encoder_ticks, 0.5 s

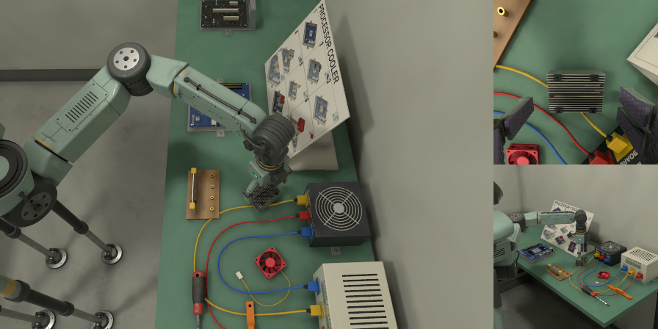R joints -55 103 90 92 -103 -90 17, 765 74 871, 0 0 -100, 81 59 0, 100. Torso joints 610. Camera 668 -338 1745, 5 48 -87, 100 -4 3
1425,3218,3067,3097,879,1027,2236,100,610

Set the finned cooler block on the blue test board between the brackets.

1425,3180,3096,3112,919,1056,2228,100,611
